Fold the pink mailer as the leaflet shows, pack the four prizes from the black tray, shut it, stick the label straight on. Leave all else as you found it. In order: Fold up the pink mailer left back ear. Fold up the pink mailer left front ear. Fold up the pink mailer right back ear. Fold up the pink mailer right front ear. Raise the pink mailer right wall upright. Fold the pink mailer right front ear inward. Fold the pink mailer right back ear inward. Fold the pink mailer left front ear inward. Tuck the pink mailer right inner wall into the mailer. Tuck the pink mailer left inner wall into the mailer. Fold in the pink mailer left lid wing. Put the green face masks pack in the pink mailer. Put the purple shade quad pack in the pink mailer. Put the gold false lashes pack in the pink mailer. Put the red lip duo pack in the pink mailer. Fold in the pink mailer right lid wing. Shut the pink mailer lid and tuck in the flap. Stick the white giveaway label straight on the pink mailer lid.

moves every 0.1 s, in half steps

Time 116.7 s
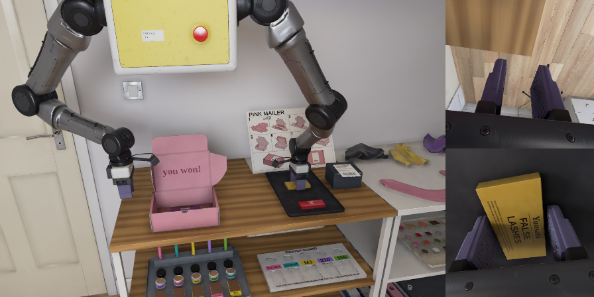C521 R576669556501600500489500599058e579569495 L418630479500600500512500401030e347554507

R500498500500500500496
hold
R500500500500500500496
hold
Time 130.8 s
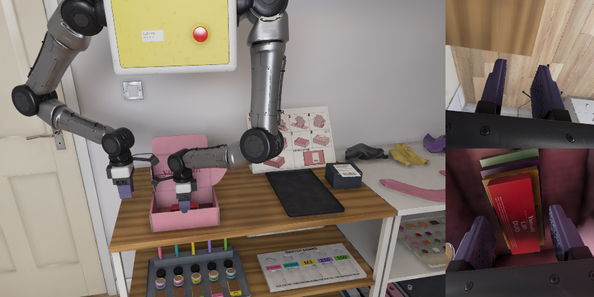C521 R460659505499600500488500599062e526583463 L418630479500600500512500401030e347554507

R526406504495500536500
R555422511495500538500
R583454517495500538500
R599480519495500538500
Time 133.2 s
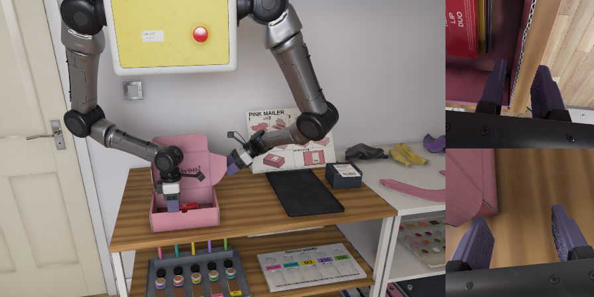C521 R498641545419558490488500599066e570575488 L453648485500600500512500401030e381574512

R500500500 L500522500500498500488
L500544500
L500552498
L500548500
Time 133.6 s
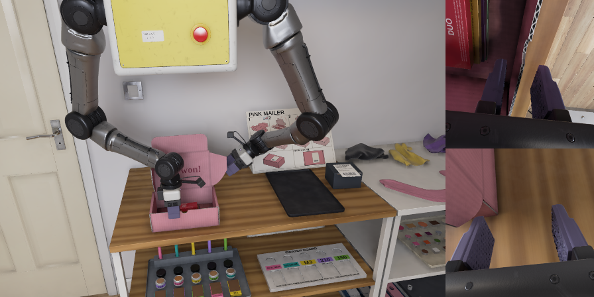C521 R498641545419558490488500599066e570575488 L453656485499600499513499401030e383576510

L500530500
hold
L500500500
L500500502500500500482
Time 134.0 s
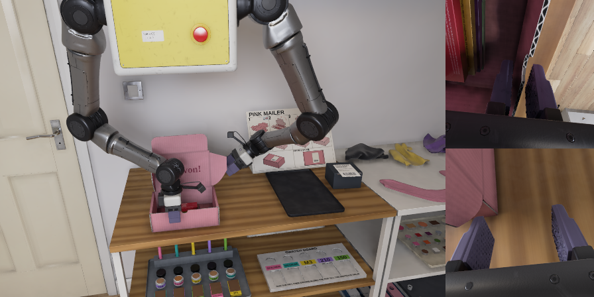C521 R498641545419558490488500599066e570575488 L453660485500600499513500401018e384576509

hold
hold
hold
R500500498
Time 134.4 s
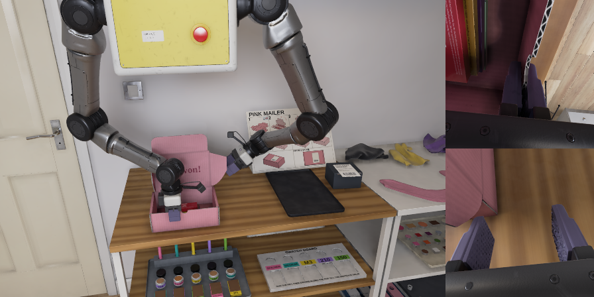C521 R498641545419558490488500599066e570575488 L453660486499600500513500401003e384576509

R499500486 L500504498
R497500472 L500508498
R497502462
R496500457
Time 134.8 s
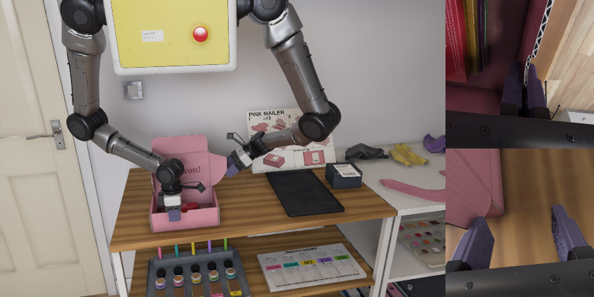C521 R497641540419558490488500599066e572574484 L453660486499600500513500401003e384576509

R490500453
R482500452
R470500455
R459500460
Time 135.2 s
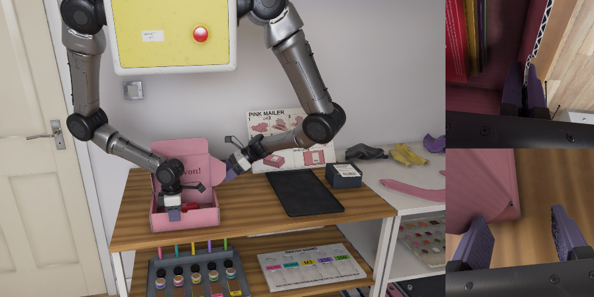C521 R494641531419558490487500599066e573574478 L453660486499600500513500401003e384576509

R453500470500500502500
R452500478
R453500486
R457500490
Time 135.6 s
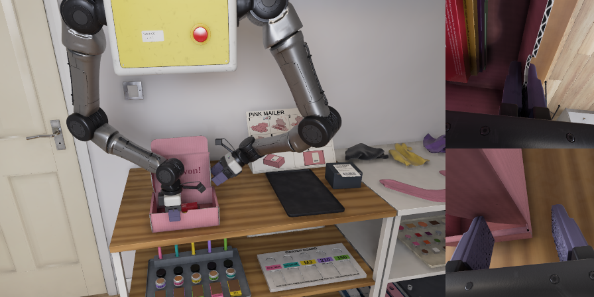C521 R485641526419558489487500599066e568576476 L453660486499600500513500401003e384576509

R462500501
R467500511
R472500522
R476500524500500500474
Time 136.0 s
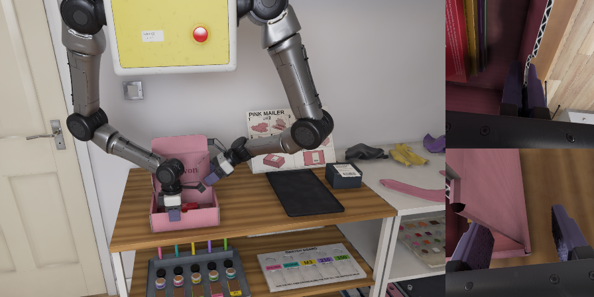C521 R478641528419557489487500599066e563578478 L453660486499600500513500401003e384576509

R489500509
R499500492
R503500486
hold
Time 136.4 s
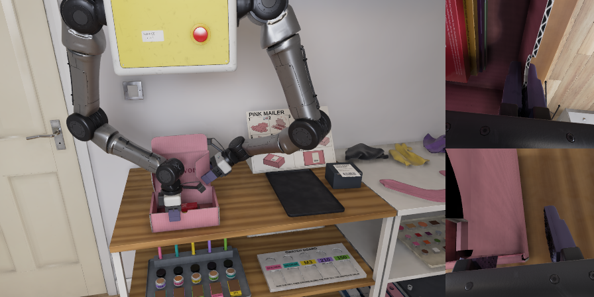C521 R476641528419557489487500599052e563579478 L453660486499600500513500401003e384576509

R500500500
R500500502500500500460
hold
R500500500
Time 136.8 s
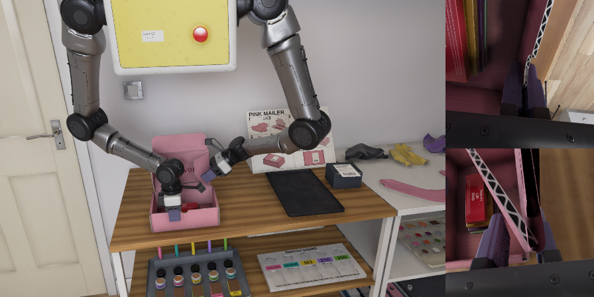C521 R476641528419557489487500599023e563579478 L453660486499600500513500401003e384576509

hold
hold
hold
hold
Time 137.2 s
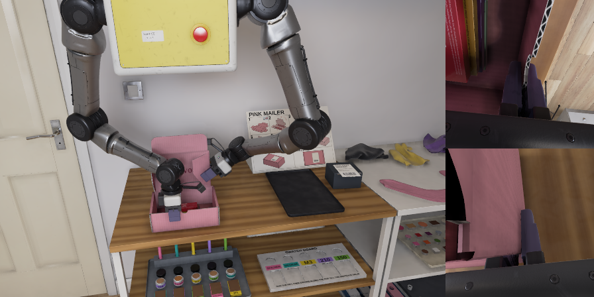C521 R476641528419557488486500599008e563579479 L453660486499600500513500401003e384576509

hold
R500500502502504498536
hold
hold
hold
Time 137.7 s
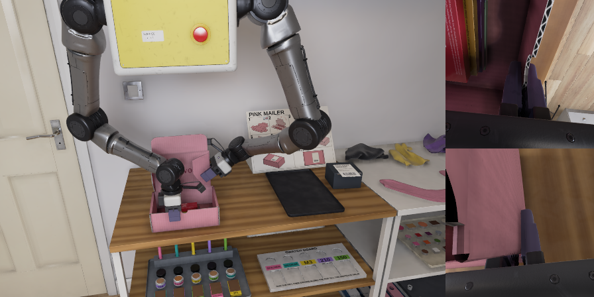C521 R476641528419558488486500599011e563579479 L453660486499600500513500401003e384576509

hold
R500500500500502500500
hold
hold
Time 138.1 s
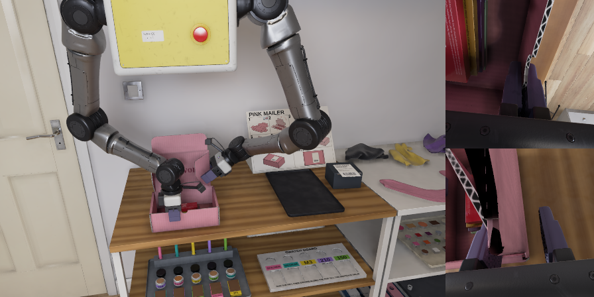C521 R476641528419558490487500599044e563579478 L453660486499600500513500401003e384576509

hold
hold
R516502495500500500506
R545502486
R576500485
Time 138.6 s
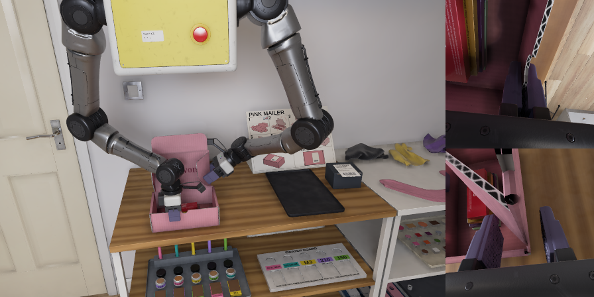C521 R480641527419558490487500599045e565577477 L453660486499600500513500401003e384576509

R591500488
R595502494505504494526 L500506498500500500527
R597502497513512487500 L500502498
R597502497520518482500 L500500498
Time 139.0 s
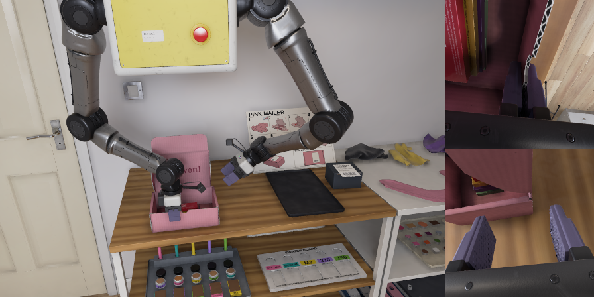C521 R500641525421562495491496600067e578570472 L453660486499600500513500401003e384576509

R597504497522520478500
R597504499522520478500 L500474502e493492511
R598502503522520478500 L500432504e480484522
R598502505524520478500e534458455 L501400510e473480528
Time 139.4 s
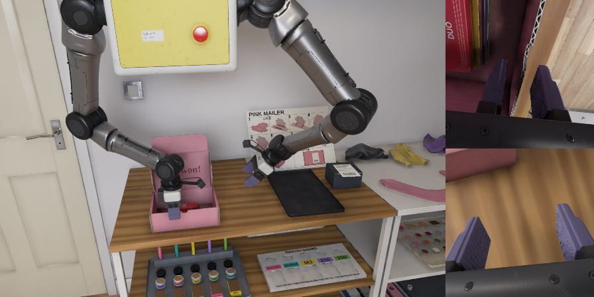C521 R521642525433573517504481598076e589561462 L453653486500600500513500401030e382575511

R596502505524520480500e526462456 L504392518e479480530
R598502503522520480500 L510394527e487480535
R600500507522520478500 L513396535e495480538
R600500507522520478500 L513396537e500480540
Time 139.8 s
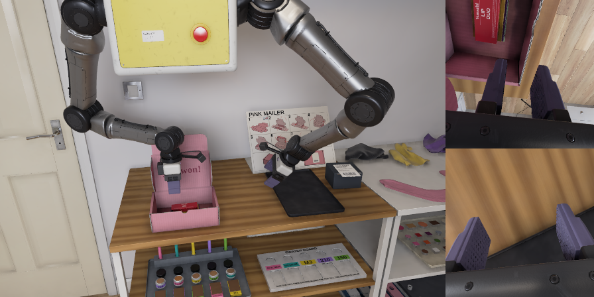C521 R542642526449577538513463592076e594553454 L455631491500600500513500401030e379571518

R600500505522520478500 L513396537
R600500505522522478500 L513396537
R598500505522522478500 L513396537
R598500503522520478500 L513396539
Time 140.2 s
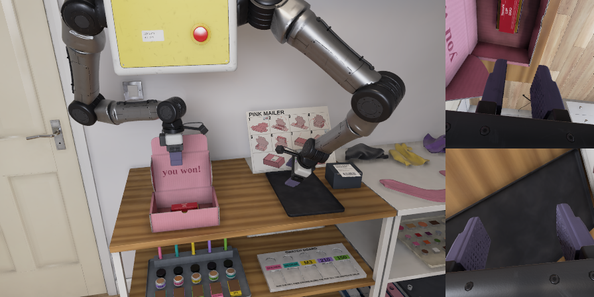C521 R563642527469576557519446582076e594548446 L457608499500600500513500401030e380567526

R600498503522520478500 L515396539e529476553
R602498503522520478500 L507420555500500500470e516462564
R600498505522520478500 L496460584e487450557
R598498505522522478500 L487492605e462446543
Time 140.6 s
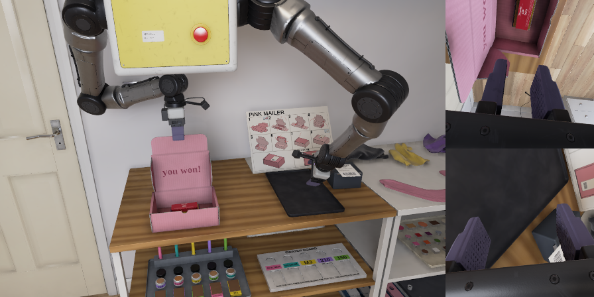C521 R584641528490569572520431569076e593547441 L459593511500600500513500401030e382559537

R598496503522522478500 L484502611
R600498501522520478500 L488502587
R602496503524520478500e497512512 L494500544
R602494503524520478500e496516518
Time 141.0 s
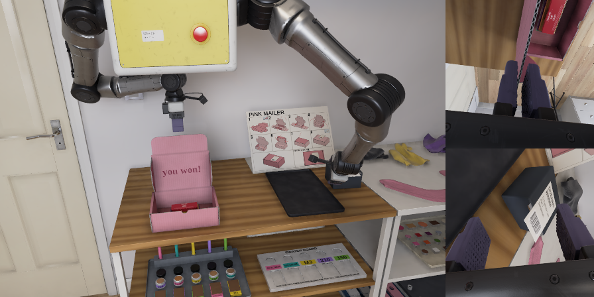C521 R606640528511556582517417554076e591549441 L456593528500600500513500401005e376551542

R598496501522520478500e492522519
R598496503522522480500e490526525 L500500500
R598494501522522480500e489530533
R576496499518516484500e489524531
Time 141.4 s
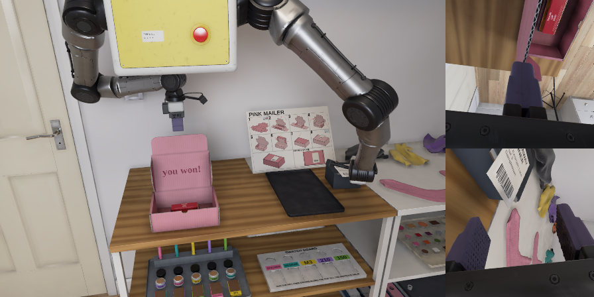C521 R627639528531538587510408537076e589554447 L456593528500600500513500401000e376551542

R536500499509508491500e494514518
R508502501
hold
hold
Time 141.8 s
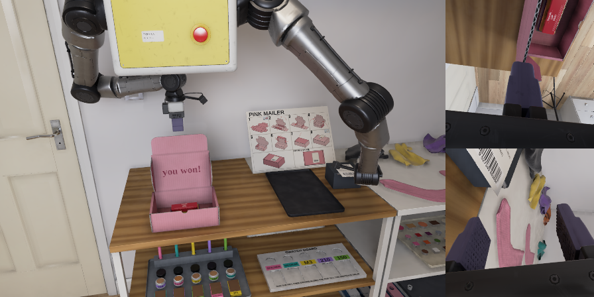C521 R632639528536534587507406533076e589556449 L456593528500600500513500401000e376552542

hold
hold
L500502498
hold
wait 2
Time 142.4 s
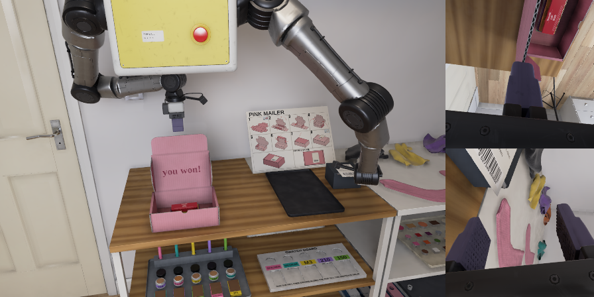C521 R632639528536534587507406533076e589556449 L456593528500600500513500401000e376552542

L500514498
L500526498
L498526498
L498516496
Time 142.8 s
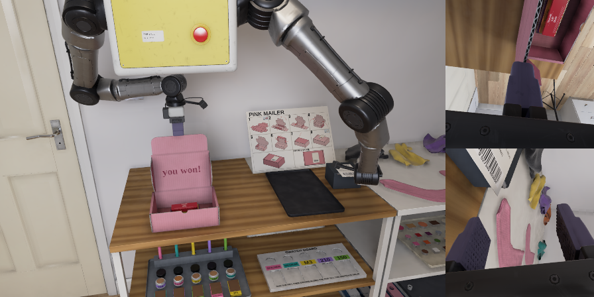C521 R632639528536534587507406533076e589556449 L456597528500600500513500401000e376553541

L502510482
L505512462
L507514448
L507518444
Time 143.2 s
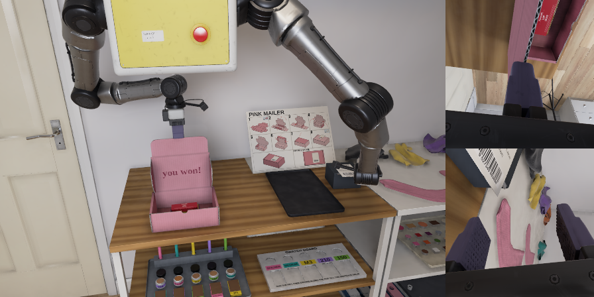C521 R631639528536534587507406533076e589556450 L457597520500600500513500401000e377556538

L507522446
L506524450
L506528456
R500498500 L505530462
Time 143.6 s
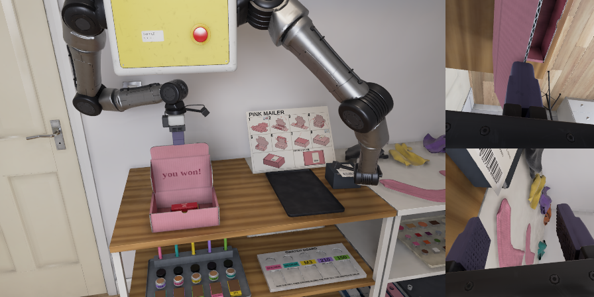C521 R631639528536534587508406533076e589556450 L459600510500600499513499401000e380561534

L505536466
L505540470
L504544478e503512484
L501544488e501506490
